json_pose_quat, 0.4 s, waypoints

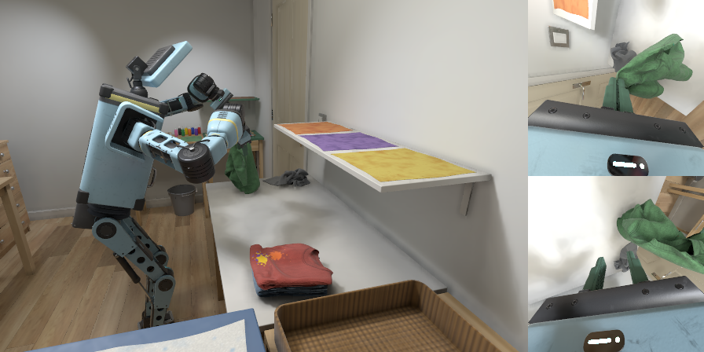R 447 -256 285, 32 46 -83, -18 89 43, 38. L 507 -42 409, 70 -12 -70, -69 12 -71, 2. Base. Camera -20 -1428 598, 41 85 -33, 90 -44 -1
{"right": {"position": [0.447, -0.256, 0.285], "rotation": [0.180, -0.049, 0.955, 0.232], "gripper": 0.038}, "left": {"position": [0.507, -0.042, 0.409], "rotation": [0.247, -0.594, 0.706, -0.295], "gripper": 0.002}, "base": [0.000, 0.000, 0.000]}

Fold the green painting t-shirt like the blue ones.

{"right": {"position": [0.452, -0.254, 0.276], "rotation": [0.142, 0.054, 0.946, 0.286]}, "left": {"gripper": 0.004}}
